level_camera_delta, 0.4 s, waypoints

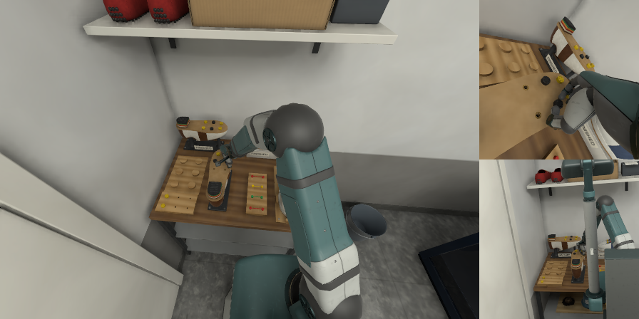R -61 686 556, 0 100 0, -40 0 92, 11, tips 20 29 107, 18 65 108, 7 45 69. Base. Head 5 50. Camera 813, 0 77 64, 100 0 0

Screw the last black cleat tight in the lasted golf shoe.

R501500500500500500496t486503500i512496500m500500500 B500500500 E500500
